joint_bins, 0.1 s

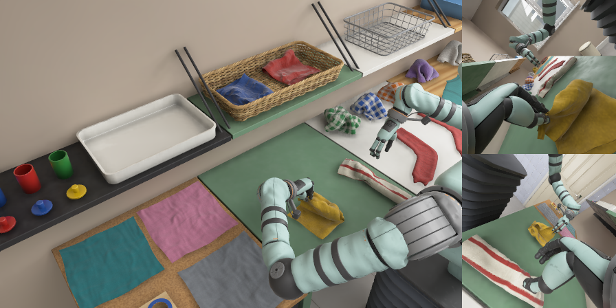R joints 32 48 -19 108 116 -102 -17, 426 -194 135, 0 0 -100, 1 100 0, 40, tips 12 13 104, 18 66 105, 3 66 105. L joints 34 44 -35 93 119 -63 -47, 462 102 79, 4 -40 -92, -10 91 -40, 0, tips 12 -31 106, 19 -40 105, 3 -39 106. Torso joints 236. Base. Camera -146 796 1028, 64 -42 -65, -58 -81 -4

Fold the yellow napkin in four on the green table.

128 128 128 128 128 128 128 126 128 128 128 128 128 128 128 128 128 124 126 131 123 133 127 120 0 128 128 128 128 128 128 128 128 128 128 128 128 128
